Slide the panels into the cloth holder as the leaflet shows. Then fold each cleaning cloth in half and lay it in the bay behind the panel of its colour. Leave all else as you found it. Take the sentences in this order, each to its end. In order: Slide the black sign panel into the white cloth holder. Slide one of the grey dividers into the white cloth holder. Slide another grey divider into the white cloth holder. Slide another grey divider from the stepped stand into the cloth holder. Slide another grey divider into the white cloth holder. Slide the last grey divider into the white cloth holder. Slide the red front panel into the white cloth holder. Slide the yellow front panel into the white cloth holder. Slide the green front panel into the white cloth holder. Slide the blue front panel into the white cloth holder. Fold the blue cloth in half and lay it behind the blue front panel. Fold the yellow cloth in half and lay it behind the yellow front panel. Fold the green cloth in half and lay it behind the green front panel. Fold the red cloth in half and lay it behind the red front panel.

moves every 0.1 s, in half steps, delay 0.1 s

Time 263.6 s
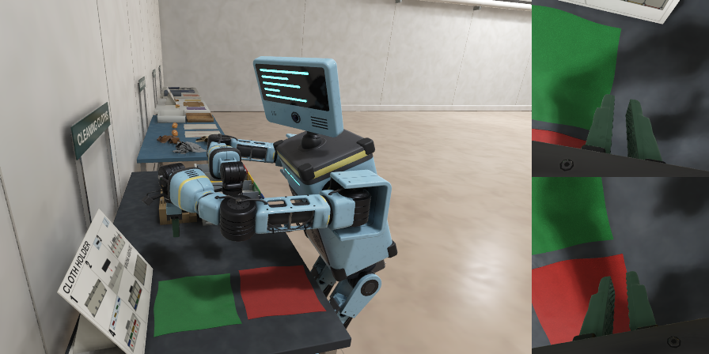C520 R476643504500600499477501597014e455587578 L430644493500600500477500597014e486598440

B501508500
B501506500
B501505500
hold
B501501500
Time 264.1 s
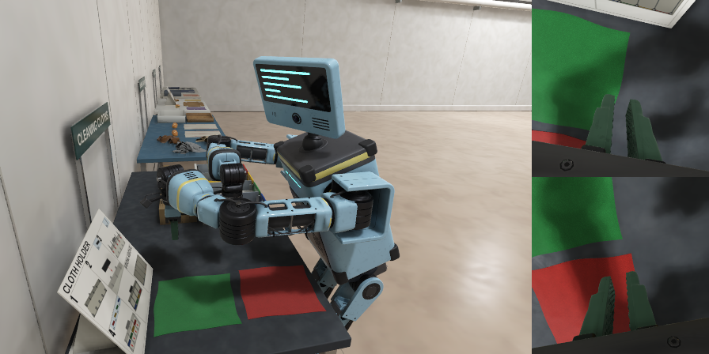C520 R476643500500600499477501597014e455587574 L430644489500600500477500597014e487598437

hold
hold
hold
R499506493500500500538 L500506492500500500538
R499514484 L499514484
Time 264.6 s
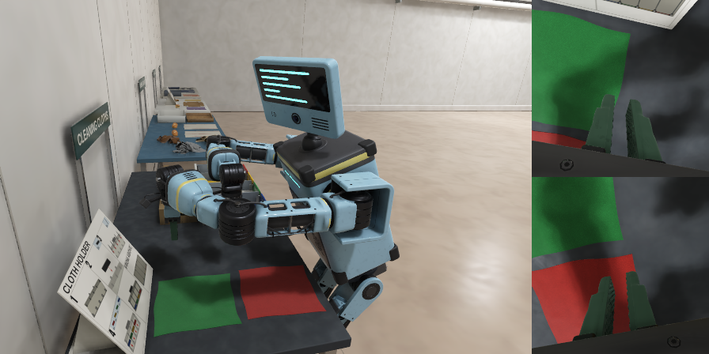C520 R476643500499600499477501597014e455588574 L430644489500600500477500597014e487598436

R498528472 L498528472
R495538460 L495538460
R496544452 L496544452
R496544452 L496546452
R496544452 L496544452
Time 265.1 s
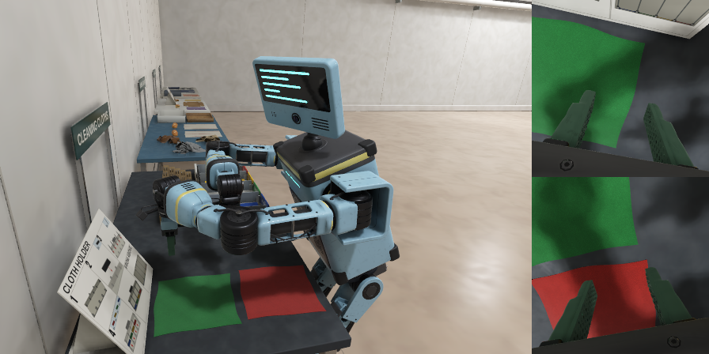C520 R474652490500600499477501597052e456594564 L429653479500600500477500597052e489604430

R496546452 L496546452
R496546452500500500500 L496546452
R496544452 L496546452
R496546452 L494546453
R496548455 L497548453e510514482
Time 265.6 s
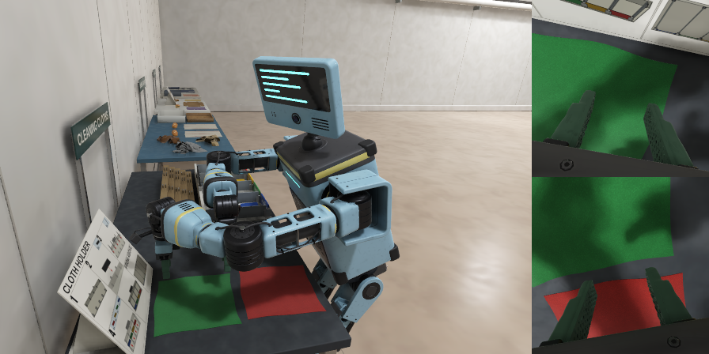C520 R473664477500600500477500597052e460601551 L428666466500600500477500597052e493610423

R495552463 L498552463
R496558473 L496558473
R499562484 L498564486
R499558496 L499558496
R500542500 L500542500499500501500
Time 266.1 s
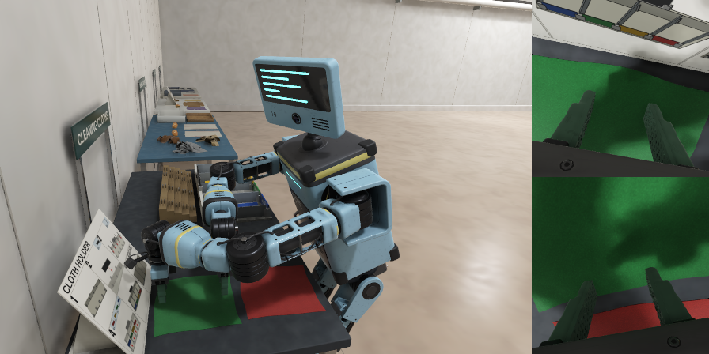C520 R472682469500600500477500597052e464610544 L427683459500600500477500597052e495617423

R500526500 L500528500
R501512499 L500512500
R500504500
hold
L500500500
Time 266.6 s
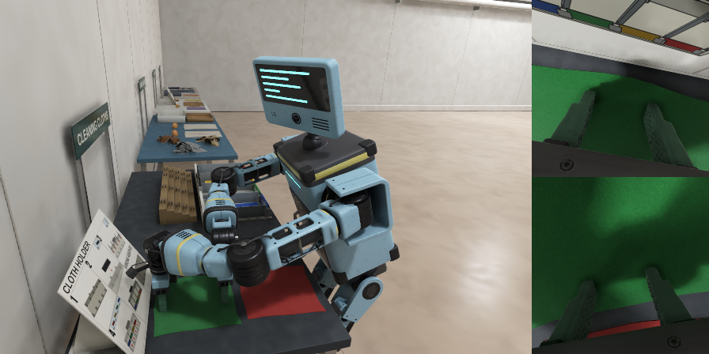C520 R472685469500600499477500597052e465612544 L427686459500600500477500597052e495619423

hold
R500502500 L500504500
R500506500 L500506500
R500506500 L500508500
R500506500 L500508500
R500506500
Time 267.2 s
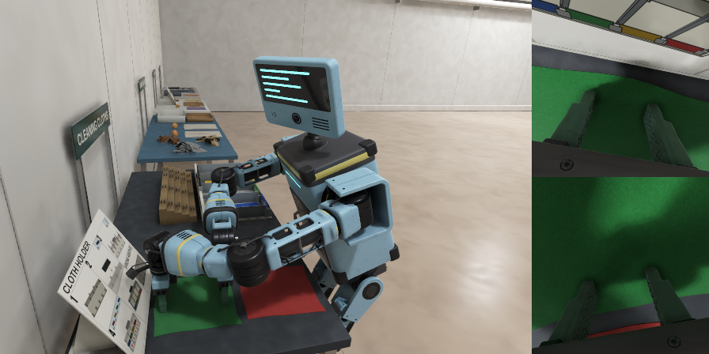C520 R472686469500600499477500597052e465613544 L427687459500600500477500597052e495619424

R500506500
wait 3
R500506500500500500497 L500508500501500499497
R500506500500500500508 L500506500501500499496
R500506500500500500497
L500506500500500500497
R500506500500500500497
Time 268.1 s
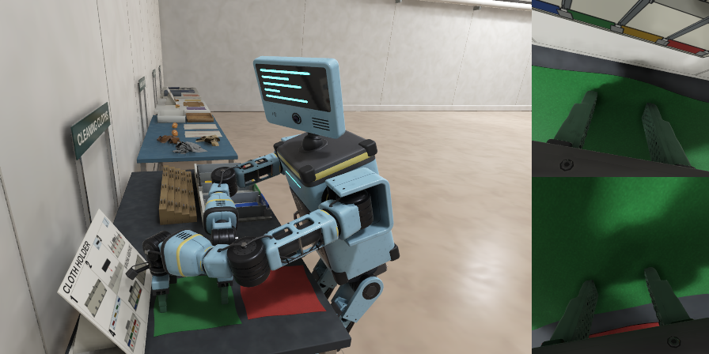C520 R472686469500600499477500597048e465613544 L427687459500600500477500597046e495619424

L500506500500500500497
R500504500500500500497
L500508500500500500497
R500506500500500500497
L500506500501500499497
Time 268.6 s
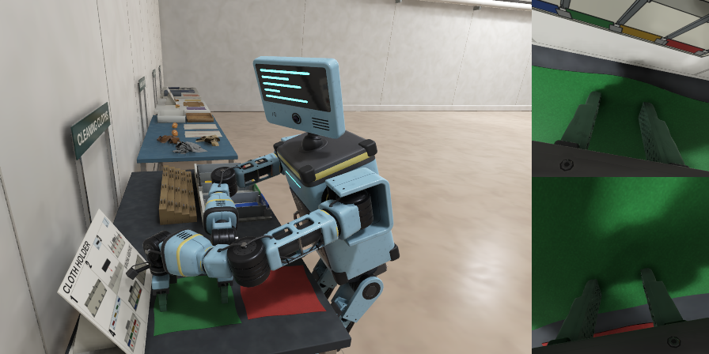C520 R472686469500600499477500597040e465613544 L427687459499600499477500597041e495619424

R500506500500500500497
L500508500500500500497
R500506500500500500497
L500508500500500500497
R500506500500500500497
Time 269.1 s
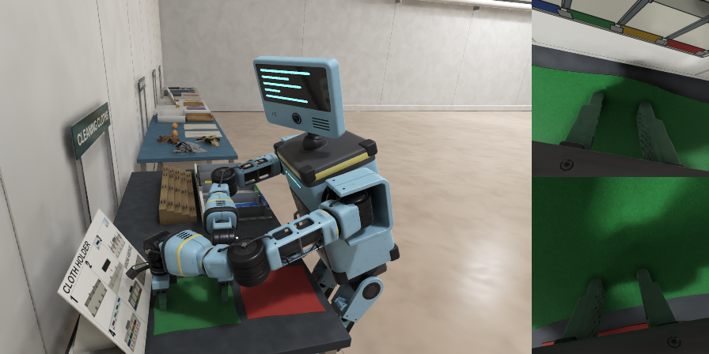C520 R472686469500600499477500597036e465613544 L427687459499600500477500597034e495619424

L500506500501500499497
R500506500500500500497
L500508500500500500497
R500506500500500500497
L501508501501502499497
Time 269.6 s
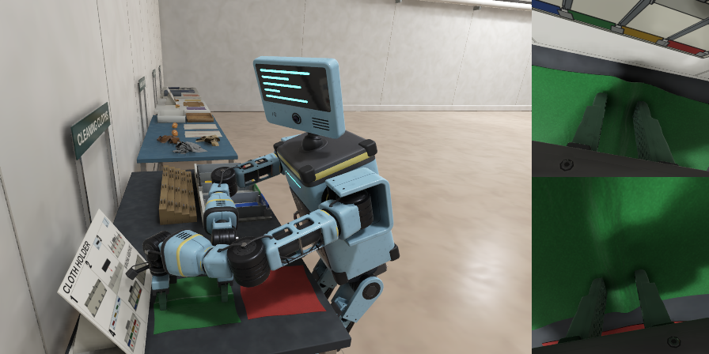C520 R472686469499600499478500597028e465613544 L427687459499600499477500597029e495619424

R499506501500500500497
L500506500500500500497
R500506500500500500497
L501508501500500500497
R500506500500500500497
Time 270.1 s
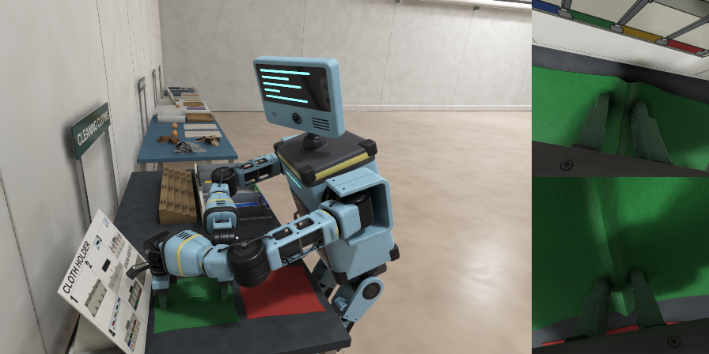C520 R472686469499600499478501597024e465613544 L427687459499600499477500597022e495619424

L500508500501500499497
R500506500500500500497
L500508500500500497497
R500506500501500499497
L500508500500500500497
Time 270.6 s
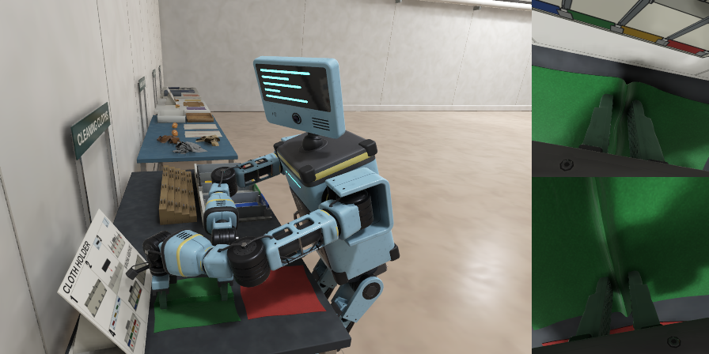C520 R472686469499600499478500597016e465613544 L427687459500600500477501597017e495619424

R500506500500500500497
L500508500500500500497
R499506501500500500497
L500506500500500500497
R500506500500500500497
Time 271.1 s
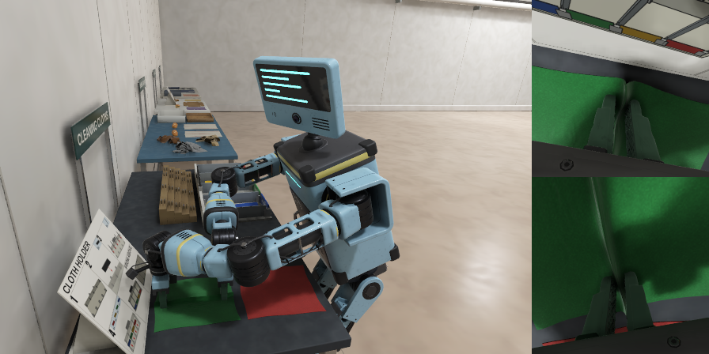C520 R472686469500600499478500597011e465613544 L427687459500600500477500597009e495619424

L500508500501500499497
R500506500500500500497
L501508499500500500497
hold
hold
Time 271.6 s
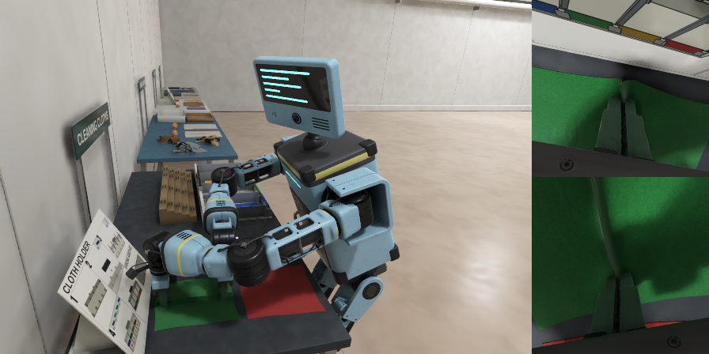C520 R472686469500600499478501597002e465613544 L427687459499600500477500597002e495620424

R499508501
hold
R500506500 L501508499499500499508
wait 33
R500506500500500500497 L501508499501500499504
hold
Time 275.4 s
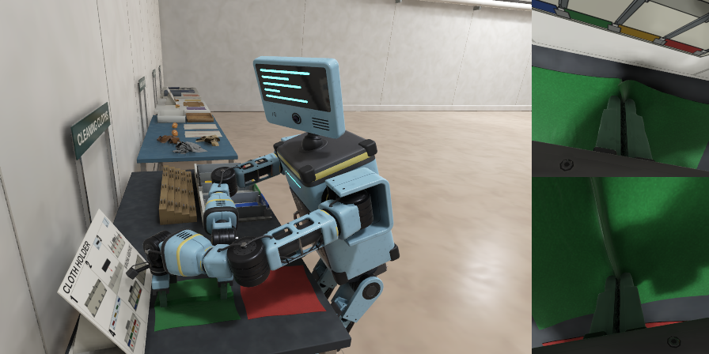C520 R472686469500600499478501597002e465613544 L427687459500600500477500597002e495620424

hold
R500506500500500500504 L501506499
hold
R500504500
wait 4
R500500500 L501502499
R500494500 L501496499
R500482500 L501484499
R499470501 L500470500
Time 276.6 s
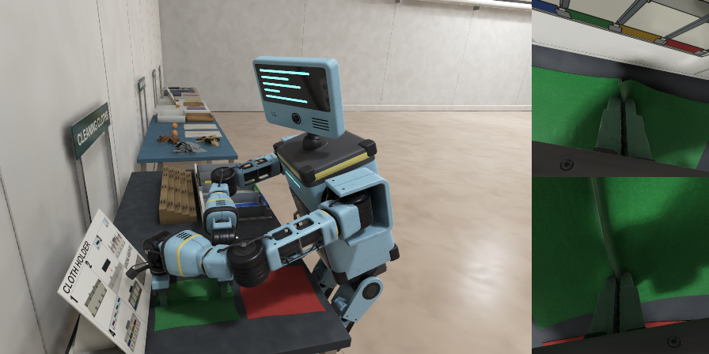C520 R472684469500600499478501597002e464612544 L427686459500600500477500597002e495619423

R499462501 L499462501
R500460500 L500460500
R500458500 L500458500
R500458500 L500458500
R501456499 L499458501
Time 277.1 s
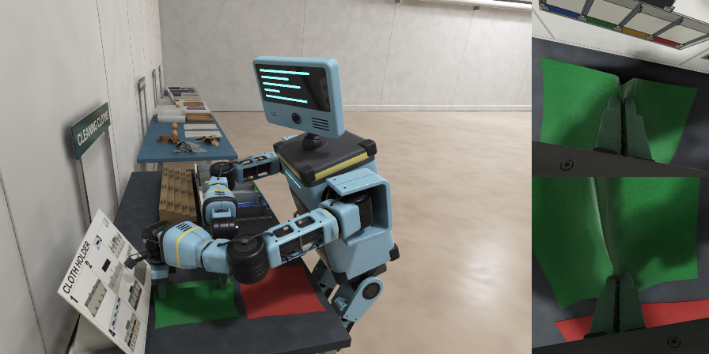C520 R472674469499600499478501597002e463606545 L427675459500600500477500597002e495614421

R500458500 L500458500
R500458500501500499500 L501458501
R500458500 L500458500
R500458500 L500458500e497472497
R500458500 L501458501
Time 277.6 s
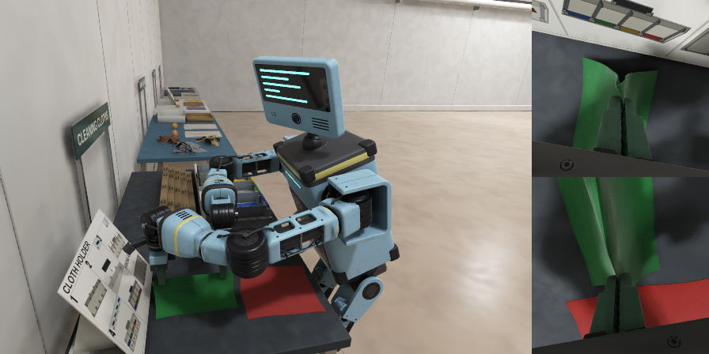C520 R472662469500600500478500597002e462599545 L427664459500600500477500597002e494608420

R504458502 L503458503
R507458504 L506460503
R510458507 L511458503
R513460507500498500500 L514460506
R518464510 L517464509
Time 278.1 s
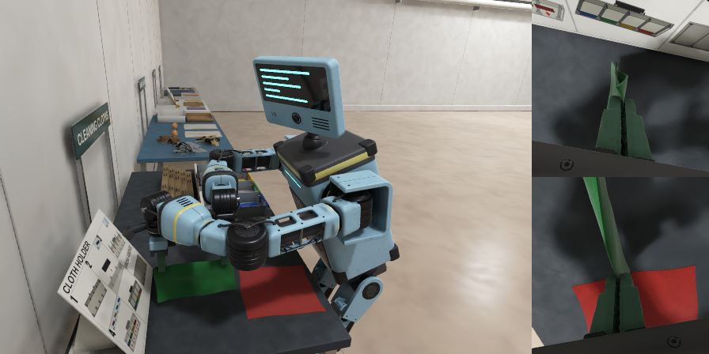C520 R474650470500600499477501597002e462593547 L429652459500600500477500597002e494603419

R519466512 L520464509499498499500
R522466512500498500500 L524466511
R524468513 L524468511
R521470513 L521472510
R518474510501498499500 L520474509501498499500
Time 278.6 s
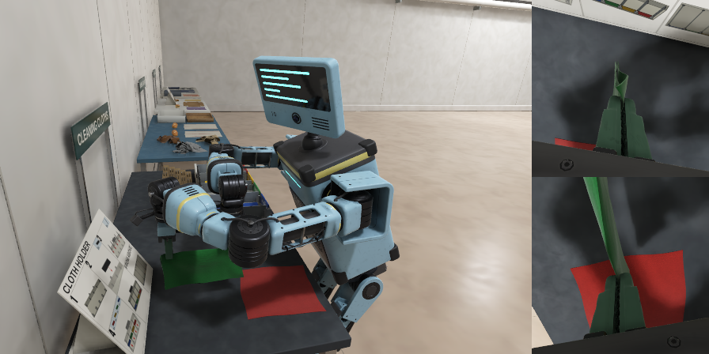C520 R480641474500600499476500597002e461588549 L435643462500600499476501597002e495599416

R514484509 L514482506
R508490506 L507490504
hold
R501498499
hold
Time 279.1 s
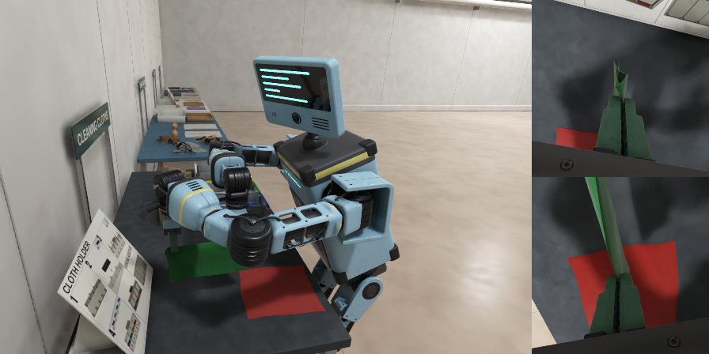C520 R482637475500600500475500597002e461587549 L437639463501600500475500597002e496599416

L501500499
hold
L500500500
hold
hold
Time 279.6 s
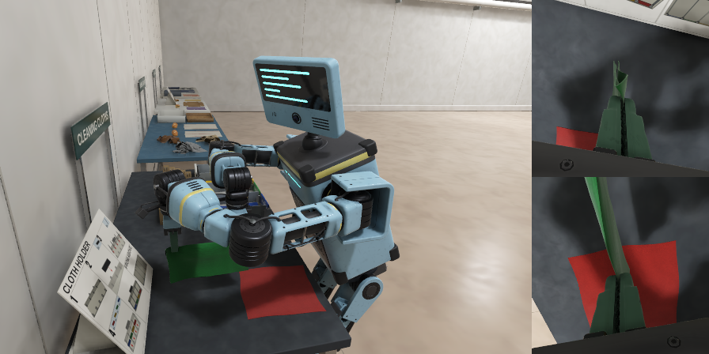C520 R482637475500600500475500597002e461586549 L437639463501600500475500597002e496599416

hold
B500499500
B499497500
B499495500
R500500503 B499493500
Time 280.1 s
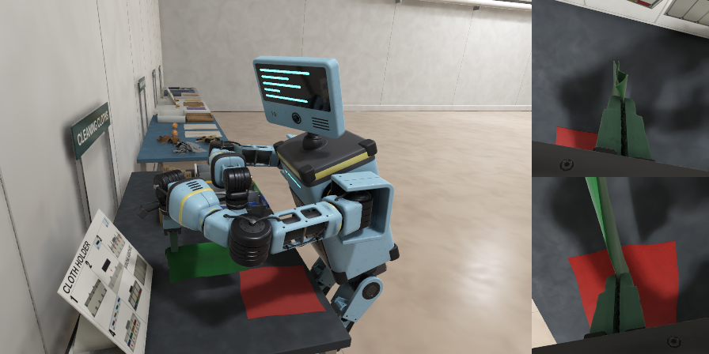C520 R482637476500600500475500597002e461587550 L437639464501600500475500597002e496599417

B498492500
B497490500
B497488500
B497486500
B496484500
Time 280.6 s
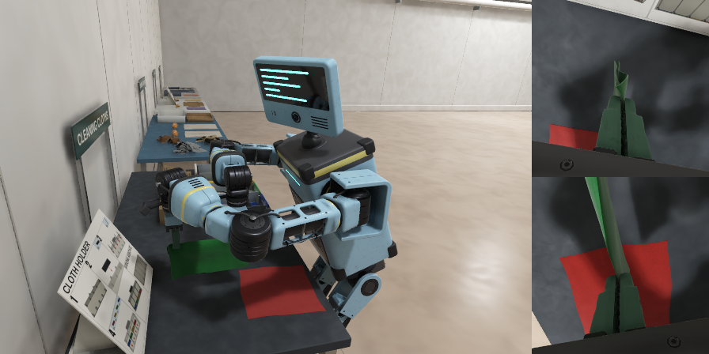C520 R482637481500600500475500597002e461587556 L437639470501600500475500597002e496599423

B495482500
B495480500
B495479500
B495477500
B494476500
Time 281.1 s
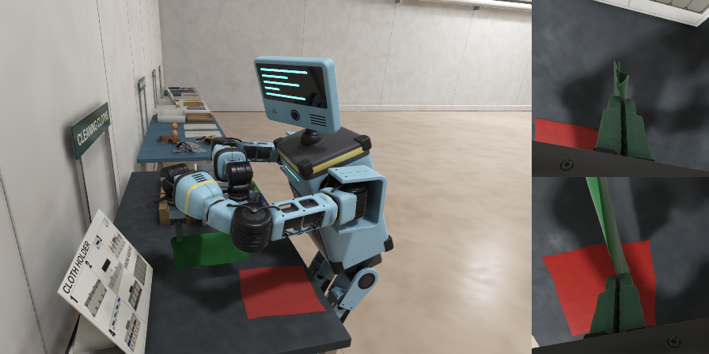C520 R482637494500600500475500597002e461587568 L437639482501600500475500597002e496599434

B494475500
B493473500
B493471500
B493470500
B493469500
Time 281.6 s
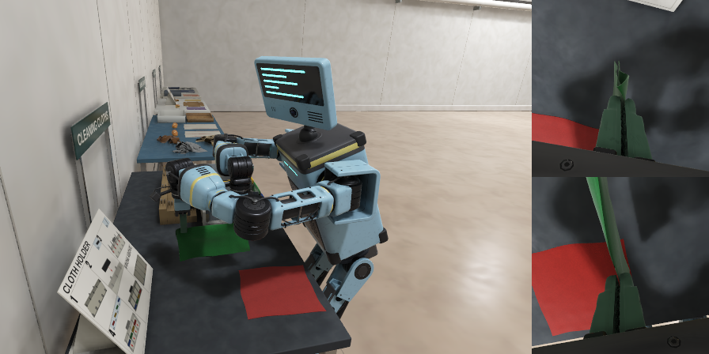C520 R482637509500600500475500597002e461587583 L437639498501600500475500597002e496599450

B492468500
B492466500
B491465500
B491465500
B491464500
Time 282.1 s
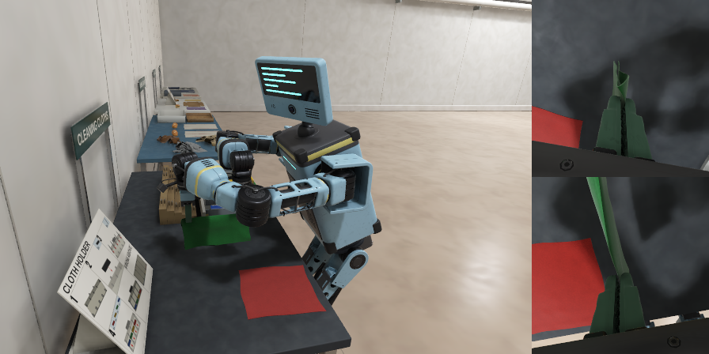C520 R482637527500600500475500597002e461587602 L437639515501600500475501597002e496599469

B491463500
B491462500
B491461500
B491461500
B490460500
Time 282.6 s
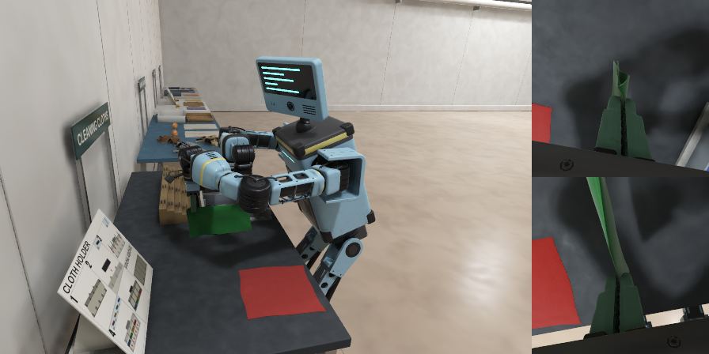C520 R482637548500600500475500597002e461587624 L437639536501600500475500597002e496599491

B490460500
B490460500
B490460500
B490459500
B490459500
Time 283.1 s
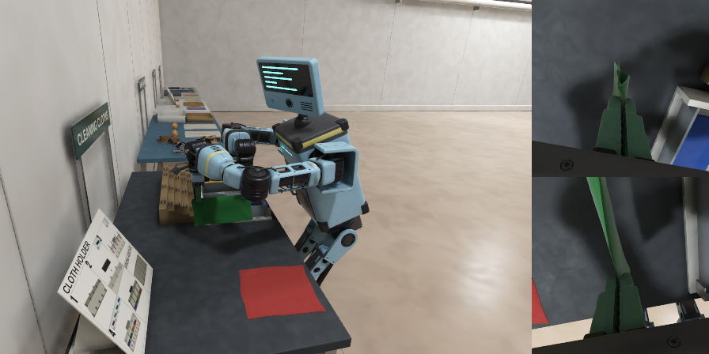C520 R482637571500600500475500597002e461587647 L437639559501600500475500597002e496599514

B491460500
B491460500
B490460500
B490461500
B490461500
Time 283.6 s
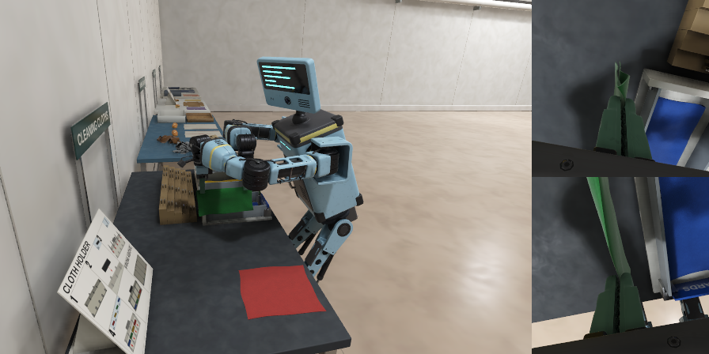C520 R482638593500600500475500597002e461587670 L437639582501600500475501597002e496599536

B491462500
B491463500
B491463500
B491463500
B492464500
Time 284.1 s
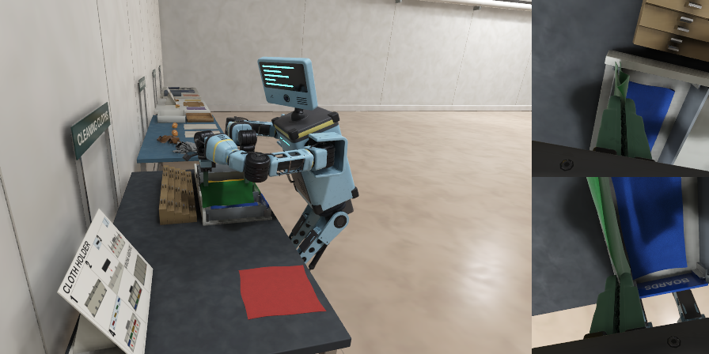C520 R482637615500600500475500597002e461587691 L437639603501600500475500597002e496599558

B492466500
B492467500
B492468500
B492469500
B493471500
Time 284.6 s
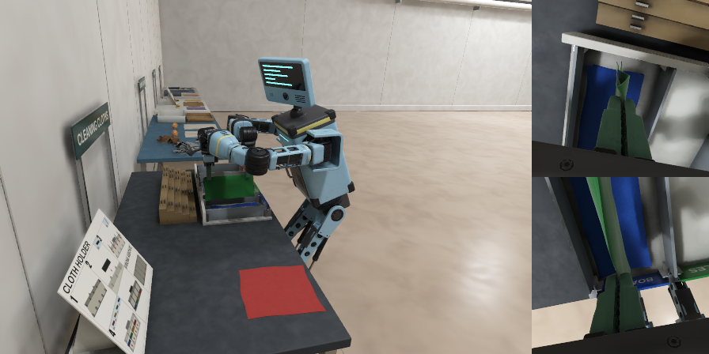C520 R482637634500600500475500597002e461587710 L437639622501600500475501597002e496599576

B493472500
B493473500
B494474500
B495476500
B495478500
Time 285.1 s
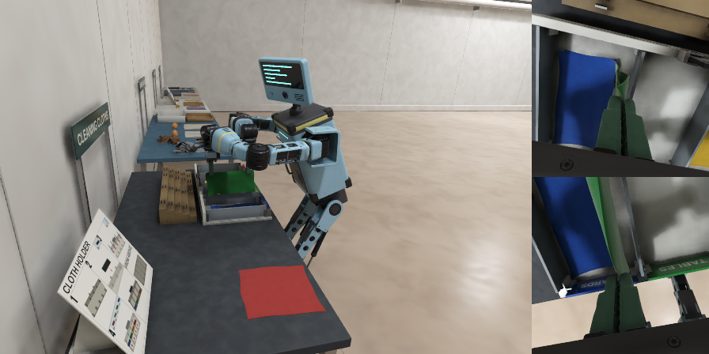C520 R482637649500600500475500597002e461587724 L437639638501600500475501597002e496599591

B495480500
B495481500
B495483500
B496484500
B497486500
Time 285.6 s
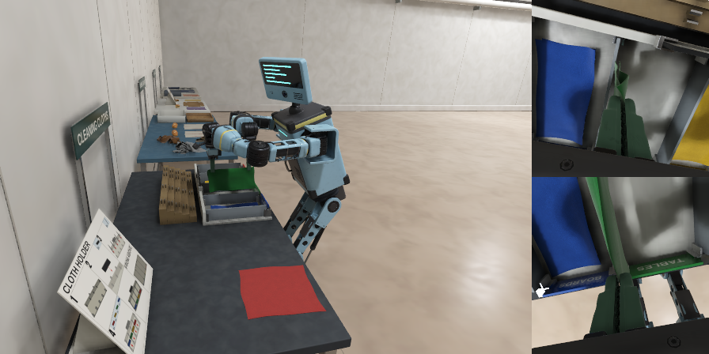C520 R483637661500600500475500597002e461587735 L437639649501600500475501597002e496599602

B497488500
B498490500
B498492500
B498494500
B499496500
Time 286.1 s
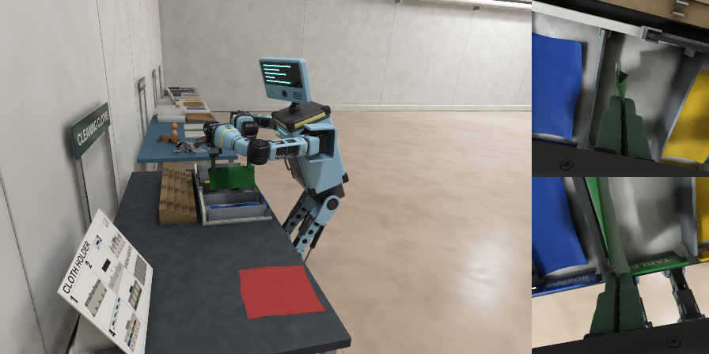C520 R482637666500600500475500597002e461587740 L437639654501600500475501597002e496599607

hold
hold
hold
hold
hold
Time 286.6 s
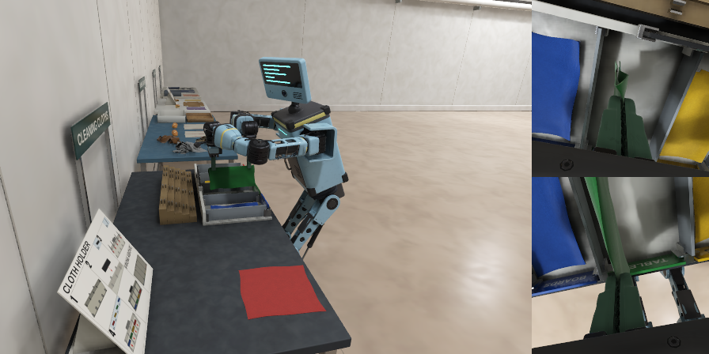C520 R482637667500600500475500597002e461587741 L437639655501600500475500597002e496599607

hold
hold
hold
hold
hold
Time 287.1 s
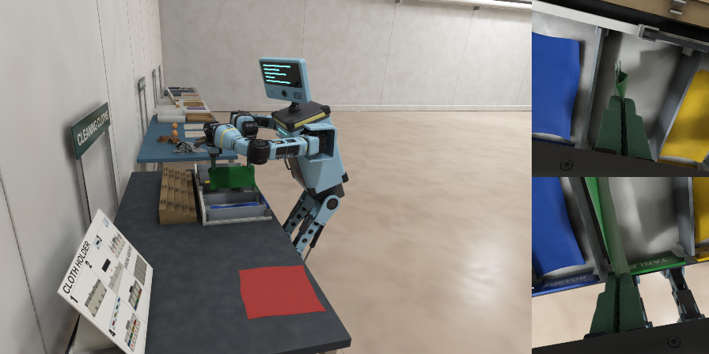C520 R482637667500600500475500597002e461587741 L437639655501600500475501597002e496599607

hold
hold
hold
hold
R500502500497500500500 L500502500497500500500
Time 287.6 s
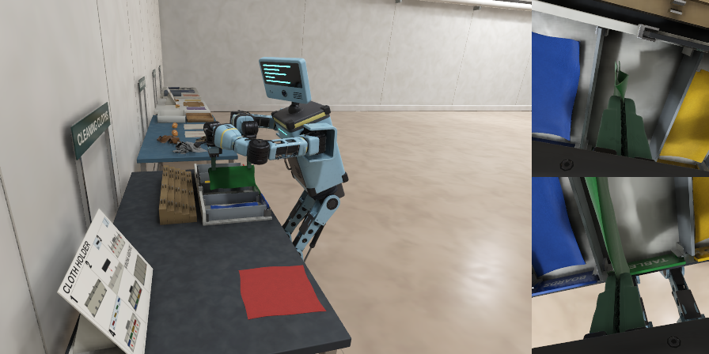C520 R482637667500600500475500597002e461587741 L437639655501600500475501597002e496599607

R500506497496500498500 L500506497494500500500
R500514494489500497500 L502514496489500497500
R502520493485500495500 L502520493485500495500
R503524492482500495500 L502522490482500495500e491488514
R502524490479500495500 L503524489479500495500e491480517
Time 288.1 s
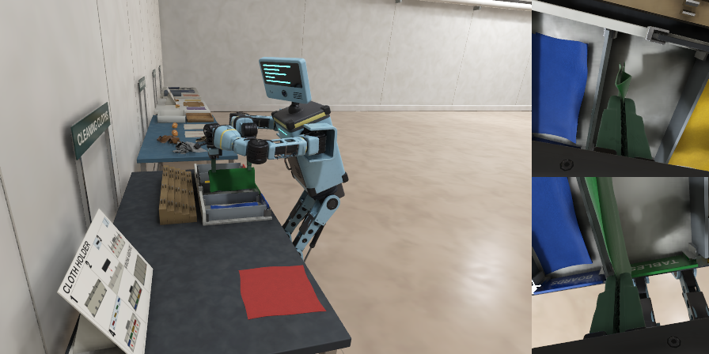C520 R483642665503599489475511596002e459591745 L438643653504599488476512596002e494598610

R503526489478500494500 L503526489476500495500e490484521
R503526489478500494500 L502526490476500495500e487486524
R502528490476500495500 L503526489478500494500e487486524
R503524489475500494500 L503524492478500494500e488490528
R504524490476500492500 L503524492478500494500e488490531
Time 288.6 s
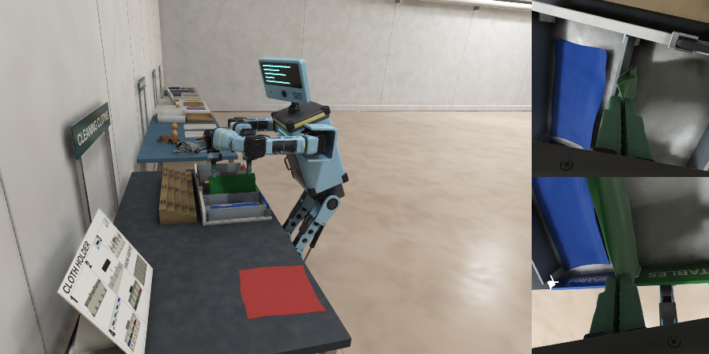C520 R483649662508594468476533591002e456601753 L438650650508594467477534591002e491594616

R503526492478500494500 L503526492478500494500e488492531
R502526493478500494500 L502526493479500495500e486496532
R503524494480500494500 L500524497482500495500e486496535
R500524503485500495500 L498522504485500495500e489500535
R498524510489500497500 L498520510489500497500e489500535
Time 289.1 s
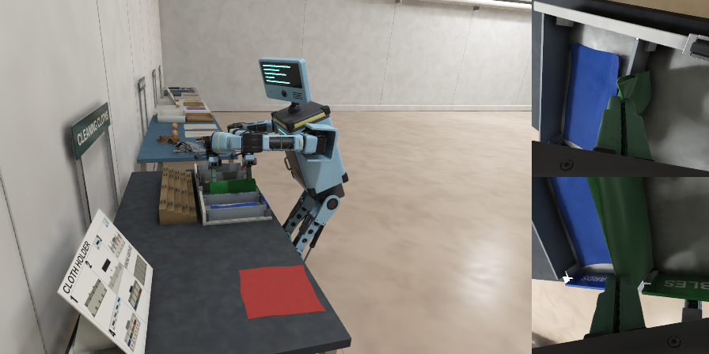C520 R484656661512586451479551583002e456611762 L439657649513586450479551583002e488593626

R497518517492500497500 L497518517493500498500
R495514521496500498500 L494514522
R494514522497500500500 L494514522497500500500
R494514522496500498500 L494514522496500498500
R494514522496500498500 L494514522496500498500
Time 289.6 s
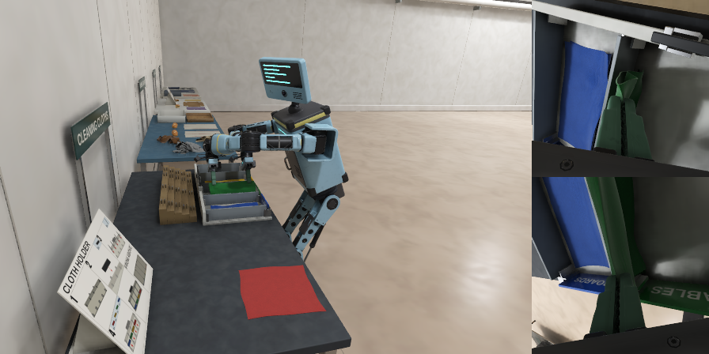C520 R482660666514583446479555581002e456616771 L437661655514583446479555581002e485595634

R494514522 L494514522497502500500
R495514521497500500500 L494514522497502500500
R495514521496500498500 L494514522497500500500
R494516522 L494516522497500500500
R494516522 L495518521497500500500
